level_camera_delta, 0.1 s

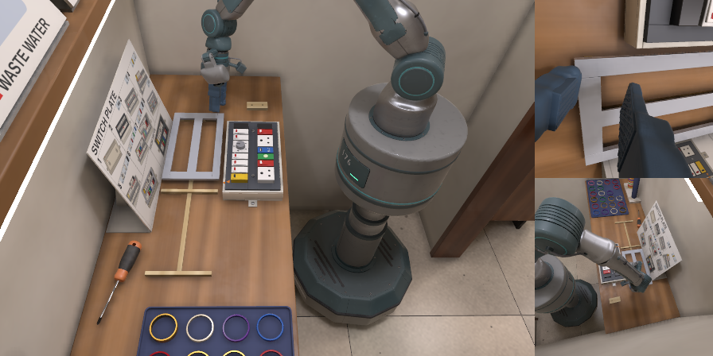R -132 808 967, -8 94 -33, -23 -34 -91, 39. Base. Camera 1731, 3 76 65, 100 -4 0

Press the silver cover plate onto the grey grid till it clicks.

R483513509495476501500 B500500500
